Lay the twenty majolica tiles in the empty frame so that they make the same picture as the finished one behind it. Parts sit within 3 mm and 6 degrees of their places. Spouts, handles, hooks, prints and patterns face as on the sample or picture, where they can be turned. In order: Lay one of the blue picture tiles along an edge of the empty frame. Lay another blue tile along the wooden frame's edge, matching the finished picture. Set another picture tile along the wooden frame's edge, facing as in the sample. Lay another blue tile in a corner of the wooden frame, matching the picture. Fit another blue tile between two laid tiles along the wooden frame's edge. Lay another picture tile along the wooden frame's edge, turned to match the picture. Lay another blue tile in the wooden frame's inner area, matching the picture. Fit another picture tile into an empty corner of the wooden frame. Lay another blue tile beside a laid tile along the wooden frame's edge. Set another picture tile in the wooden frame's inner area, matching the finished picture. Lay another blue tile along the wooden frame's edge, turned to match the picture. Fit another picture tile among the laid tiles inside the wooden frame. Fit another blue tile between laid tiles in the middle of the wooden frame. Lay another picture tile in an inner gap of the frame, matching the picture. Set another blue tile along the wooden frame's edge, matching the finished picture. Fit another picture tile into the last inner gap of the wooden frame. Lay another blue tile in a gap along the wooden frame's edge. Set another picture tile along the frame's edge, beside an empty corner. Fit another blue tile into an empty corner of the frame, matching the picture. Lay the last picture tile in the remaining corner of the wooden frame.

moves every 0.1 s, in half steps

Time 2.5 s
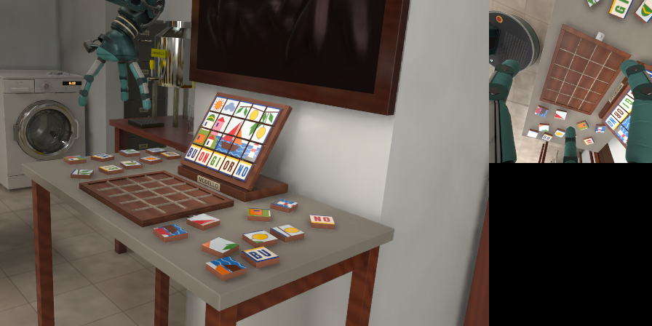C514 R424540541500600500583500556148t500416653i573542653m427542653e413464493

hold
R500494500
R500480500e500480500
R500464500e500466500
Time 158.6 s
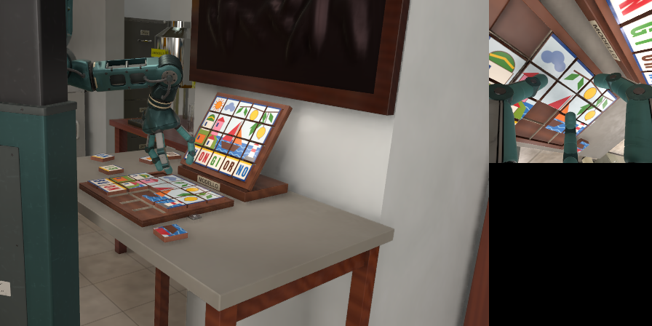C514 R456581553532595495581470450074t500455652i540523652m461523652e388521538

R509492436484458475500
R511494433479456482500
R511496429477456488500
R512498427474456494500
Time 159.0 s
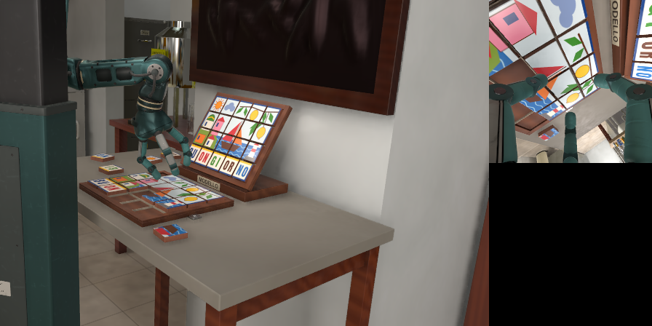C514 R458580538545589495588455484074t500455652i540523652m461523652e382520538

R512500427472454500500
R514502425469454506500
R516504425471456512500
R516506427476456520500
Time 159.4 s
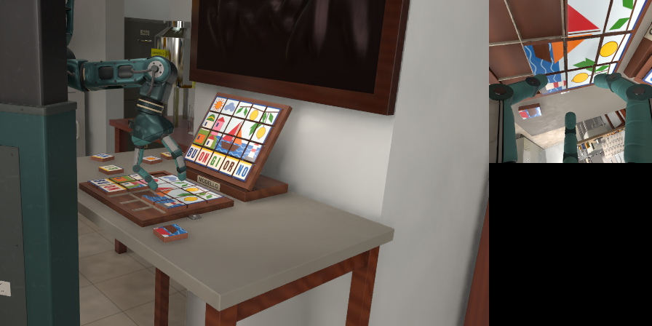C514 R460580522542591492589461524074t500455652i540523652m461523652e386521540

R515506429480456527500
R515508431483456533500
R517510433489458537500
R517512433495458538500
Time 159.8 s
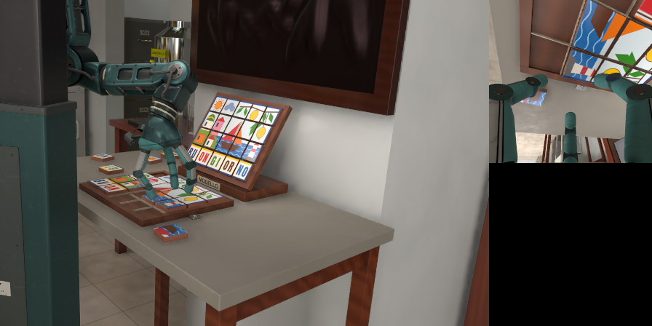C514 R463582506520598494582486555074t500455652i540523652m461523652e400521537

R517514431499454538500
R515514429502452532500
R514514427502450522500
R511516431501454510500
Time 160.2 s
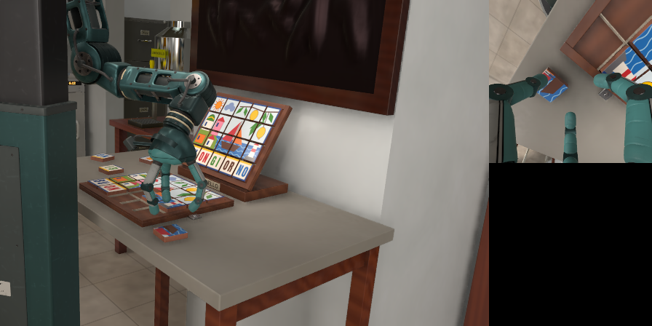C514 R465586490500600500558500582074t500455652i540523652m461523652e414518531

R509518440500460504500
R507518458500470500500
R506516474500480498500
R503510486498490498500
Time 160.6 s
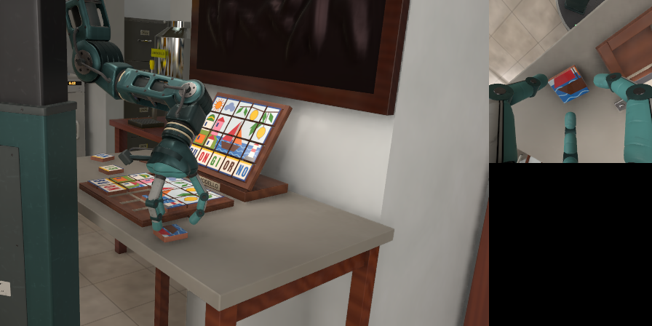C514 R467590482499600501540500592074t500455652i540523652m461523652e417517527

hold
hold
hold
R500518502500500500500t500501500i498499500m502499500
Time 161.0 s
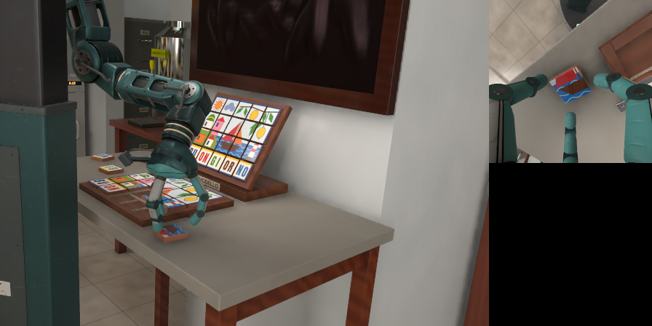C514 R467590482500600500540500592074t500455652i540523652m461523652e416518527

R500534502t500505499i494496499m506496499
R500528500t500505500i496498500m504498500
R502514500t500509500i493496500m507496500
R500504500t500504501i497498501m503498501
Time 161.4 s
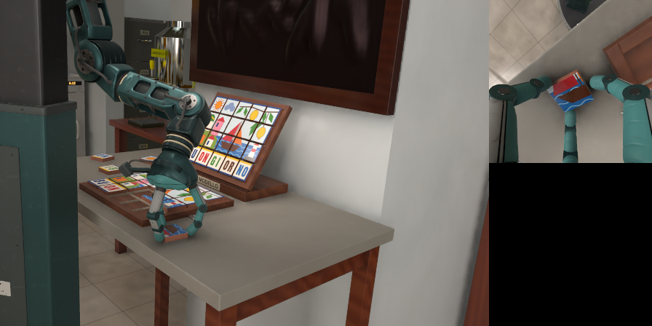C514 R467595482500600500540500592061t500462652i534519652m467519652e418517526

Rt500504500i497498500m504498500
Rt500499500i496498501m499501500
hold
Rt500502500i500500501m501499500
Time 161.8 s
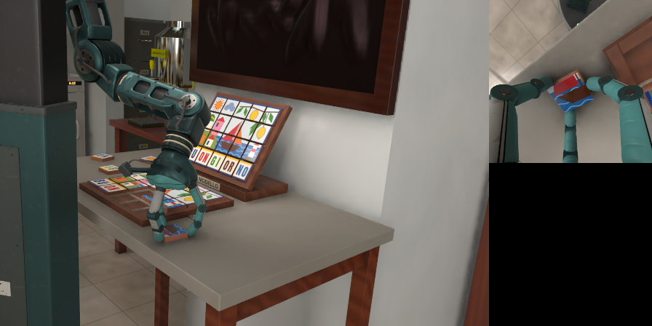C514 R467595482500600500540500592059t500461653i530517653m466520653e418517526

Rt500506499i496498499m507496499
R500498500t500510498i492495497m512493497
R500482500t500511497i489493496m514492496
R500466502t500511497i490494496
R497468508500510500500
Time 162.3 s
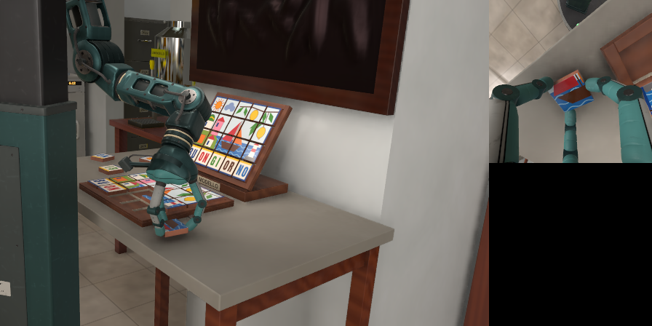C514 R467592482500600500540500592055t500463652i528516652m467519652e417517527

R493476514500522500500
R488478521500536500500i491495497
R486478529500546496500
R485482533499554490500
